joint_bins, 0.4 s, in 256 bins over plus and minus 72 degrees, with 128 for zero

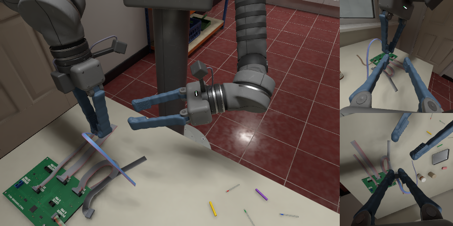R joints 94 24 -96 86 116 -89 119, 610 -53 208, 15 14 -98, 50 84 20, 11. L joints 25 12 -10 96 112 -94 149, 563 19 217, 17 -95 -25, -99 -16 -5, 44. Camera 913 159 593, -69 -13 -71, -17 98 -1

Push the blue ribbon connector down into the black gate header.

131 142 127 135 142 138 165 14 127 120 126 128 117 133 123 90
